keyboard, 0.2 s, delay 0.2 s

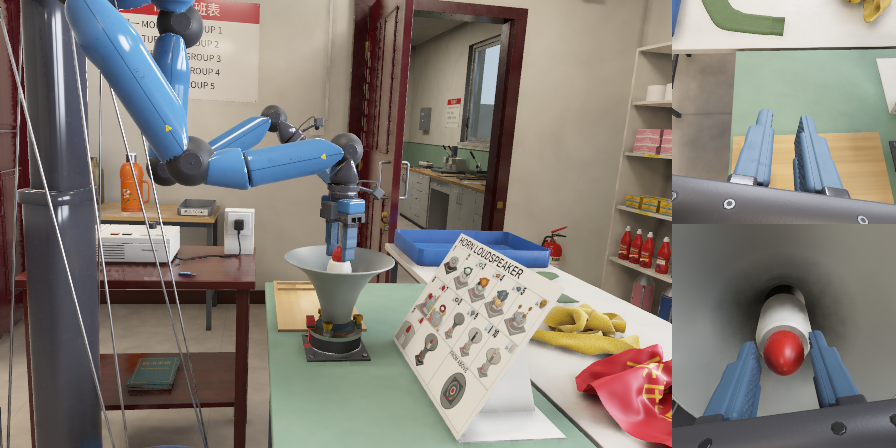R 23 268 1109, 0 100 0, 64 0 -77, 43. L -15 138 1477, 71 70 6, -2 11 -99, 22. Base. Camera 493, 1 18 98, 100 -5 0

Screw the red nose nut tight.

R> d6 r19 s21 i1 e3 l4
